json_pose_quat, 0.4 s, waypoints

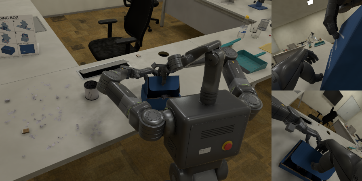R 474 -3 187, 6 0 -100, 99 -13 6, 48, tips 16 21 124, 21 85 126, 4 82 125, -12 85 121, -27 81 109. L 600 -24 89, -18 -61 -77, -34 77 -53, 48, tips 15 -15 124, 21 -78 125, 4 -78 125, -12 -78 122, -28 -81 109. Base. Camera -522 505 963, 74 -27 -61, -29 -95 6
{"right": {"position": [0.474, -0.003, 0.187], "rotation": [0.022, 0.752, 0.659, 0.022], "gripper": 0.048, "thumb": [0.016, 0.021, 0.124], "index": [0.021, 0.085, 0.126], "middle": [0.004, 0.082, 0.125], "ring": [-0.012, 0.085, 0.121], "little": [-0.027, 0.081, 0.109]}, "left": {"position": [0.600, -0.024, 0.089], "rotation": [0.140, 0.137, -0.931, 0.307], "gripper": 0.048, "thumb": [0.015, -0.015, 0.124], "index": [0.021, -0.078, 0.125], "middle": [0.004, -0.078, 0.125], "ring": [-0.012, -0.078, 0.122], "little": [-0.028, -0.081, 0.109]}, "base": [0.000, 0.000, 0.000]}

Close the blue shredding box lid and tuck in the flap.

{"right": {"position": [0.465, -0.002, 0.171], "rotation": [0.066, 0.749, 0.657, 0.055], "gripper": 0.030, "thumb": [0.016, 0.026, 0.123], "index": [0.021, 0.083, 0.126], "middle": [0.004, 0.078, 0.125], "ring": [-0.012, 0.084, 0.121]}, "left": {"thumb": [0.016, -0.015, 0.124], "middle": [0.004, -0.077, 0.125]}, "base": [0.000, 0.000, 0.001]}
